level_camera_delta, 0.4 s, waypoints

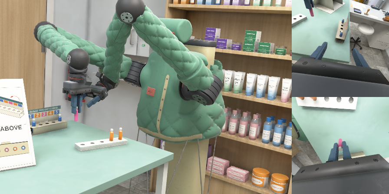R -257 347 1392, 0 100 0, -61 0 -79, 14. L -272 368 1631, -54 46 -71, -79 1 61, 80. Camera 467, 2 19 98, 100 -8 0

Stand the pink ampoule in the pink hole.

R376519574501500500496 L501500500500500500500
